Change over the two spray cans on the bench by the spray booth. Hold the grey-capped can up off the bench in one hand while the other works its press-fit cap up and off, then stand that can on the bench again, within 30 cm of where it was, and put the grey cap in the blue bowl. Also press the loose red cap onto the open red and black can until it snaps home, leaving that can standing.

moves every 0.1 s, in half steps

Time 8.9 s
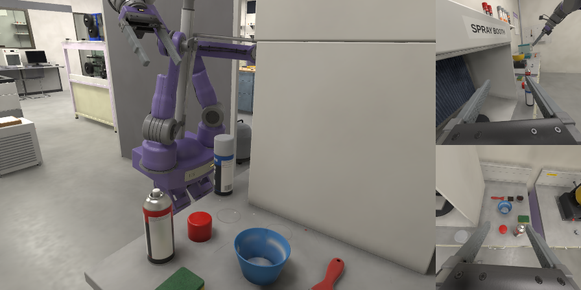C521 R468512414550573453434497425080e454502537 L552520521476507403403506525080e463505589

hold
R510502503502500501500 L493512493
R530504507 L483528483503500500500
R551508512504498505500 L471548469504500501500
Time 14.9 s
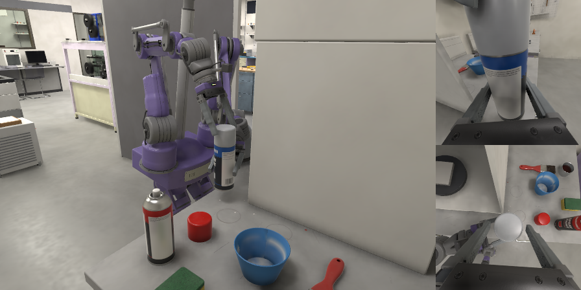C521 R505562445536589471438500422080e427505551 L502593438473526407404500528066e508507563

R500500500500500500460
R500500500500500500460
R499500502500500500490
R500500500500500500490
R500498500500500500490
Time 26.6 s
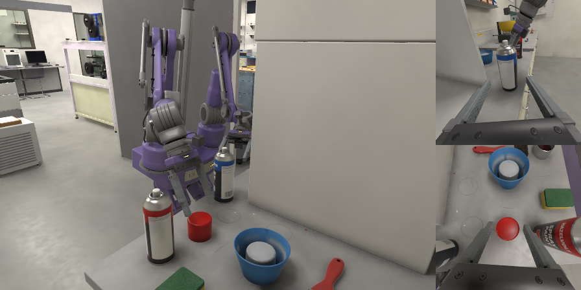C521 R489600400536587465430500428068e450501512 L510593467473526407404500528080e506502580

hold
R500518500500500500512
R500536500
R500548500
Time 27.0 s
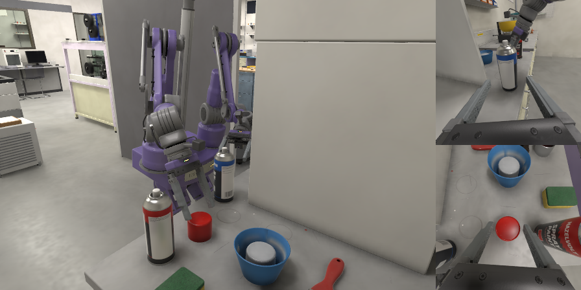C521 R489604400536587465430500428068e450502510 L510593467473526407404500528080e506502580

R498550499
R498544499
R500534500
R500518500
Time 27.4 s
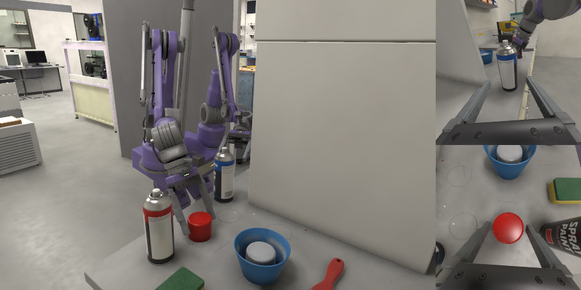C521 R489614400536587465430500428080e452503504 L510593467473526407404500528080e506502580

R500504500
hold
hold
R500500500502500501477
hold
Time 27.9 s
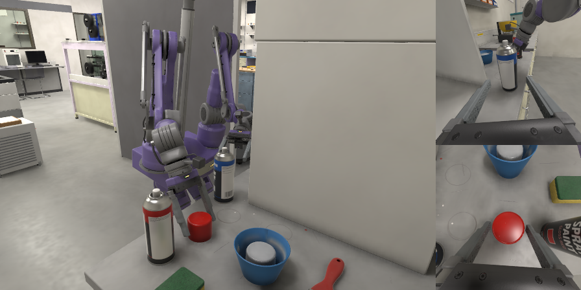C521 R489614400536587465430500428080e452503503 L510593467473526407404500528080e506502580

hold
hold
hold
hold
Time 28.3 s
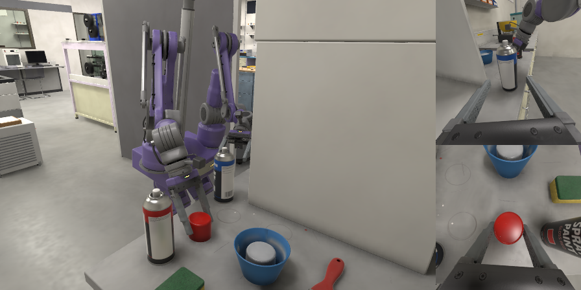C521 R489614400535587466430500428060e452504503 L510593467473526407404500528080e506502580

R500496500
R502476501500500500496
R502452504
R507428507
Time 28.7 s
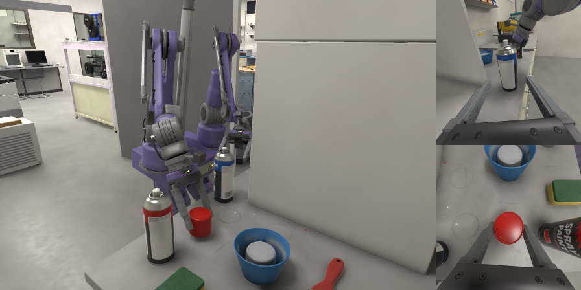C521 R489609400535587466430500428060e451503507 L510593467473526407404500528080e506502580

R513410512498502499500
R518402516
R518398516
R512398511
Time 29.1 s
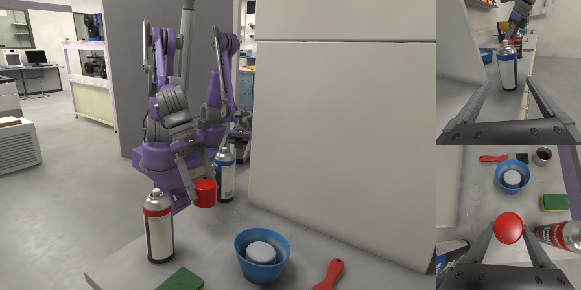C521 R492591403535587465430500429060e448501520 L510593467473526407404500528080e506502580

R500400500500502500500
R476412478
R454428457
R437448440498502499500
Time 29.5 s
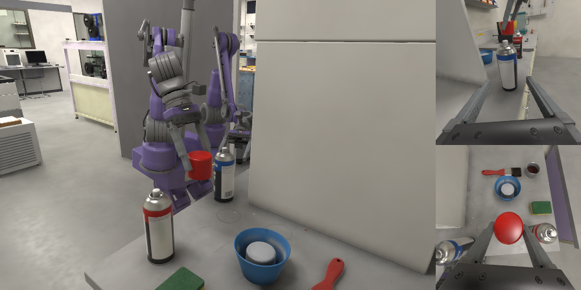C521 R488569399535587465429500429059e448501523 L510593467473526407404500528080e506502580

R430466433
R427486433500502500500
R431498435
R446506449
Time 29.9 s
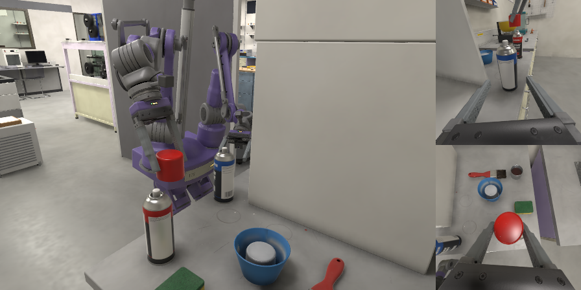C521 R474564387535587465428500430059e449502511 L510593467473526407404500528080e506502580

R463508466
R482504484
R493500495
hold
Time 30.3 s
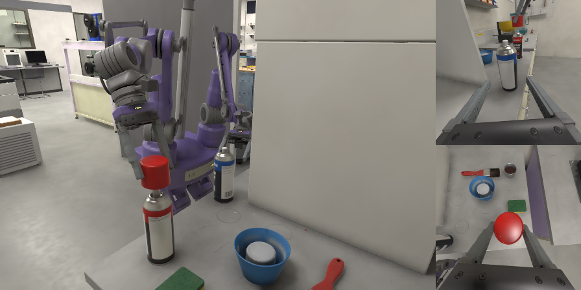C521 R467565380534587465428500430059e449502506 L510593467473526407404500528080e506502580

hold
R500520500
R501538498
R501542498
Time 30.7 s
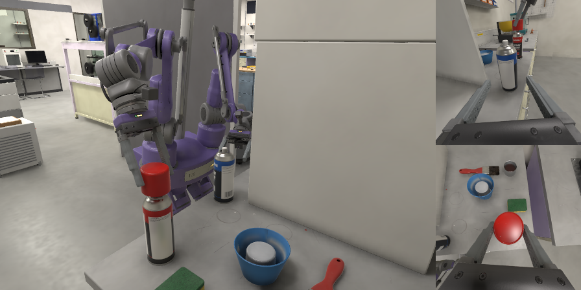C521 R468571380534587464428500430060e449502506 L510593467473526407404500528080e506502580

R500538500
R499532502500500500504
R500524500500500500504
R503518500
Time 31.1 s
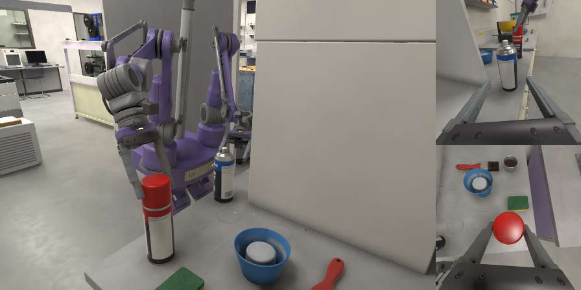C521 R468577380534587464428500430063e449503505 L510593467473526407404500528080e506502580

R503518500500500500490
R501516498
R502520497502500501500
R503522495
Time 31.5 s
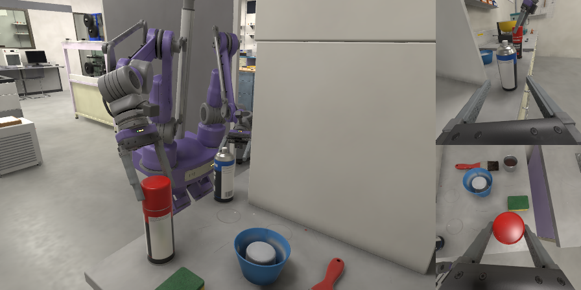C521 R468577380535587464428500431064e449503504 L510593467473526407404500528080e506502580

hold
R501514498
R500506500
R500498500
R500492500 L500500500
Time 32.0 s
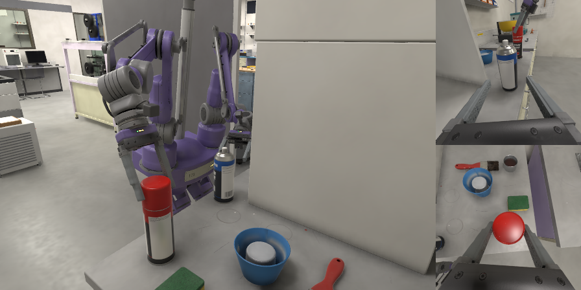C521 R468577380534587464428500431064e449503505 L510593467473526407404500528080e506502580

R500490500
R502490501
R499492502
hold
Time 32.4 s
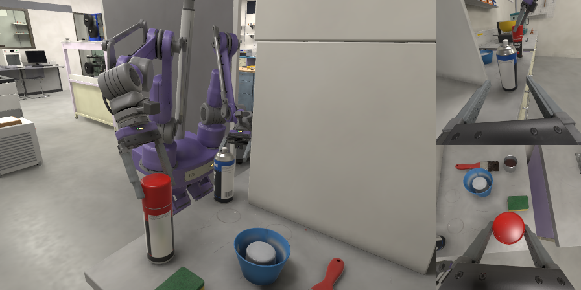C521 R468576380534587465428500430064e449503505 L511593467473526407404500528080e506502580

hold
hold
R502502501
R502506501
R500506500
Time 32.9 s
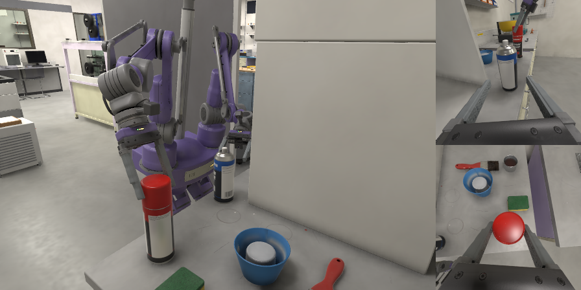C521 R468577380534587465428500431064e449503505 L510593467473526407404500528080e506502580

hold
hold
hold
R500500500
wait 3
R500500500500500500516
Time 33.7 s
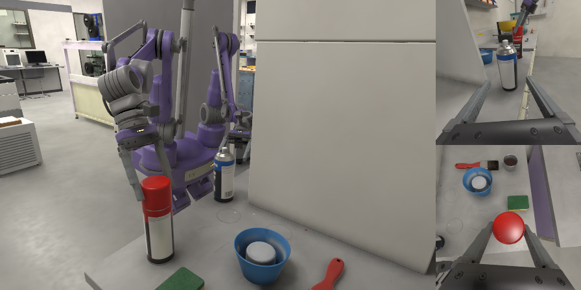C521 R468577380534587465428500431064e449503504 L510593467473526407404500528080e506502580

hold
hold
hold
R499492502
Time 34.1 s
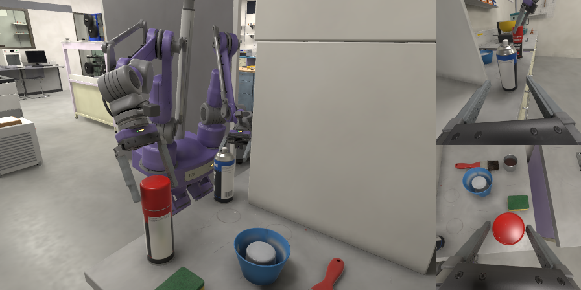C521 R468577380534587465428500431080e449503504 L510593467473526407404500528080e506502580

R497474505
R490456510
R482440519
R474432526
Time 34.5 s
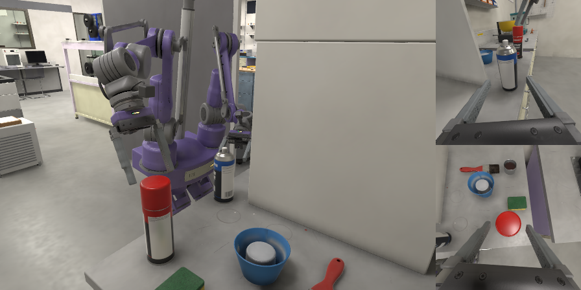C521 R465567383534587465428500431080e449502508 L510593467473526407404500528080e506502580

R468438534
R468450534
R476464527
R483478517
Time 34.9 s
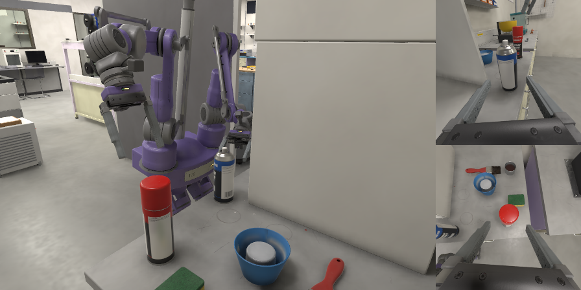C521 R459557389534587465428500430080e449501515 L510593467473526407404500528080e506502580

R491490509
hold
hold
hold
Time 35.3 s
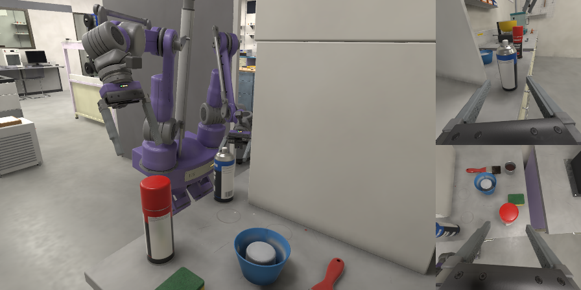C521 R458556390534587465428500431080e449501516 L510593467473526407404500528080e506502580

hold
hold
hold
hold
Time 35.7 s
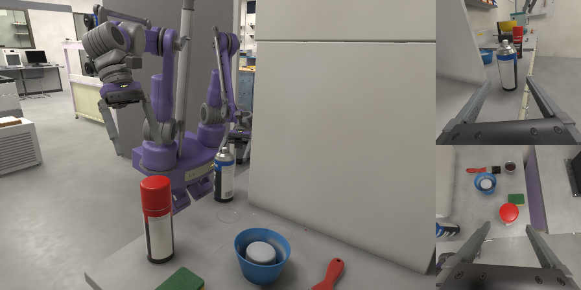C521 R458556390534587465428500431080e449501516 L510593467473526407404500528080e506502580

done
